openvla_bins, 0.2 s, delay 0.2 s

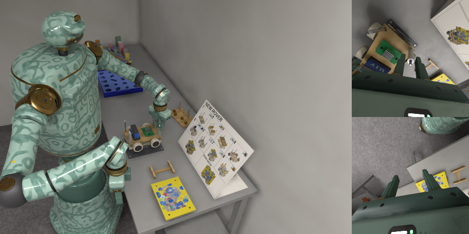R -203 272 934, -5 80 60, -13 -60 79, 62. L -87 53 1362, -7 80 59, 80 40 -45, 26. Base. Camera 1008, 6 -80 -59

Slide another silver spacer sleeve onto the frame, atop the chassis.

128 128 128 128 128 128 144 139 108 132 127 111 114 60 128 128 128
